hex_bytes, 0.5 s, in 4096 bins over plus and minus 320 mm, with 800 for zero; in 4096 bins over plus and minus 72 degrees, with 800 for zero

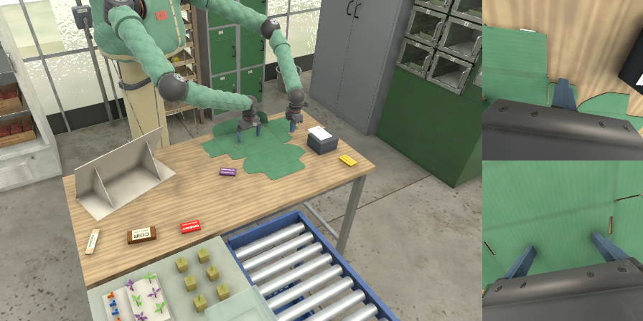R 40 1120 1582, 0 100 0, -86 0 -51, 109. L 282 1099 1622, -2 100 -1, 40 0 -92, 0. Base. Camera 1135, 0 63 78, 100 0 0

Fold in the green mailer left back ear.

8018028008008008000007B580788C7FD80D80EFEE800800800
